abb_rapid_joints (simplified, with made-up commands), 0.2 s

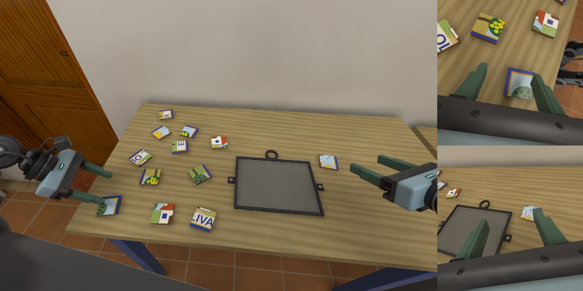R joints 32 31 1 128 -131 70 -6, 519 -250 159, 76 45 -47, 52 -86 2, 68. L joints 4 52 23 115 -87 85 -59, 367 383 60, 23 -61 -76, -94 -34 0, 68. Torso joints 447. Base. Head 14 47. Camera 168 19 520, 66 16 -73, 24 -97 0
T_ROB_R: MoveAbsJ [31.9,31.3,1.1,128.2,-131.3,69.7,-6.2], v10, fine, tool0;
T_ROB_R: g_MoveTo 67.9;
T_ROB_L: MoveAbsJ [4.5,52.3,23.3,115.3,-86.8,85.2,-59.3], v10, fine, tool0;
T_ROB_L: g_MoveTo 67.8;
Set_torso [446.7];
Set_base [0.0,0.0,0.0];
Set_head [13.8,47.0];

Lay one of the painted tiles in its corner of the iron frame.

T_ROB_R: MoveAbsJ [36.9,26.5,-5.3,122.7,-145.1,72.4,0.7], v300, fine, tool0;
T_ROB_L: MoveAbsJ [4.4,52.6,22.7,115.4,-87.7,85.1,-59.2], v30, fine, tool0;
Set_base [-0.1,0.0,0.0];
